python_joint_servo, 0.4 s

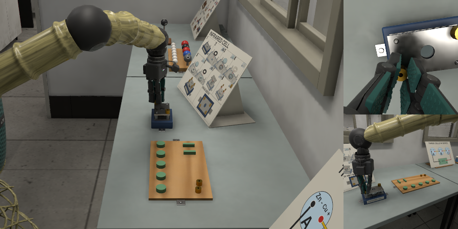R joints 120 1 63 84 -56 -70 -83, 713 229 84, 1 0 -100, -45 -90 -1, 12. Torso joints 467. Camera 681 -1275 728, 5 90 -43, 100 -5 2
arm.servo_j([2.088, 0.010, 1.102, 1.474, -0.977, -1.221, -1.447])
arm.gripper.move(0.012)
torso.move(0.467)

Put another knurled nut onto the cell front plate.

arm.servo_j([2.186, -0.047, 0.972, 1.479, -0.823, -1.117, -0.668])
arm.gripper.move(0.000)
torso.move(0.469)
